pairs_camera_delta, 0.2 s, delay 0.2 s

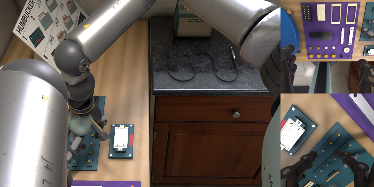R -145 133 837, -2 67 75, -70 52 -49, 33, tips 0 -30 145, 23 103 129, 0 20 147, -23 103 129. L -153 195 514, 1 66 75, 10 -75 66, 126, tips 0 76 145, 23 -74 147, 0 -74 147, -23 -74 147. Base. Camera 769, 0 -66 -75

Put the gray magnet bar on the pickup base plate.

R: position x=-34 y=+9 z=-9 rotation rx=-0.5 ry=+10.4 rz=+12.9 grip=-14 thumb thumb_x=+0 thumb_y=+9 thumb_z=+0 index index_x=+0 index_y=+0 index_z=-1 middle middle_x=+0 middle_y=-3 middle_z=+0 ring ring_x=+0 ring_y=+0 ring_z=-1 | L: position x=+0 y=+0 z=+0 rotation rx=+0.1 ry=+0.0 rz=+0.0 | base forward=+0 left=+0 turn_left=+0.0
